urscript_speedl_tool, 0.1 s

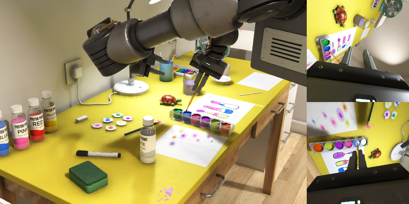R 154 464 1197, -32 94 14, -86 -35 36, 6. L 34 413 1269, 70 46 55, 21 -86 47, 33. Camera 591, 0 40 92, 100 -1 0

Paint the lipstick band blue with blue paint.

speedl(in_tool([0.002, -0.008, 0.016, 0.00, 0.00, 0.00]), a=5) # right
rq_move(254) # right
speedl(in_tool([0.000, 0.000, 0.000, 0.00, 0.00, 0.00]), a=5) # left
rq_move(179) # left
